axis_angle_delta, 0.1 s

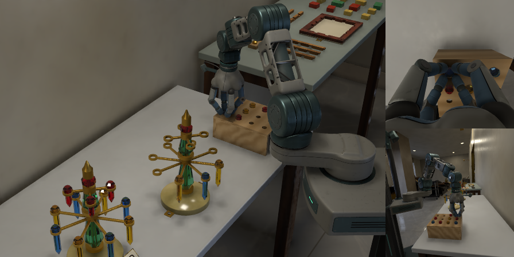R 361 -431 105, 0 -1 -100, -99 -17 0, 20, tips 0 -19 158, 18 0 159, 0 20 158, -20 0 158. Base. Camera 561 1346 1142, -4 -85 -53, -100 4 2

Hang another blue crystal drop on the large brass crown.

position: 0.0 0.1 -0.5; rotation: 0.98 0.17 0.10 0.3; gripper: 0.3; thumb: 0.0 0.7 -0.3; index: -1.0 0.0 -0.5; middle: 0.0 -1.0 -0.5; ring: 0.9 0.0 -0.5
